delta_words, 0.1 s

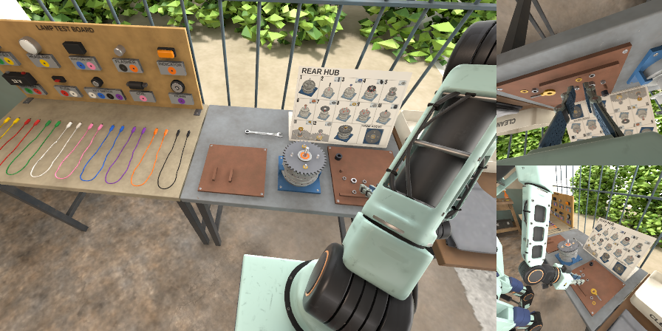R 428 672 366, 9 70 71, -99 0 13, 21. Base. Camera 710, 0 82 57, 100 0 0

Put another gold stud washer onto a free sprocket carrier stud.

R left 1 up 3 away 4 cw 9 B500500500
